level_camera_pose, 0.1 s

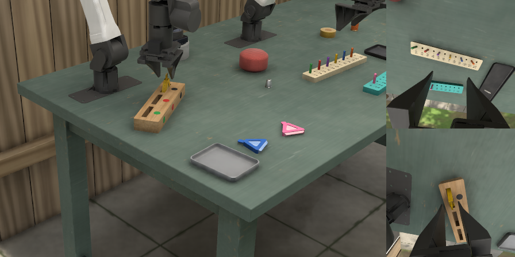R -51 584 1414, -1 100 1, 96 1 -28, 32. L 446 520 1657, 0 100 -4, 70 3 72, 75. Camera 653, 1 46 89, 100 -3 0
R487646603499600501596501472032 L612630664500600496570503572075

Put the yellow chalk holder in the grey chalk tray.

R488646603500600500596500472022
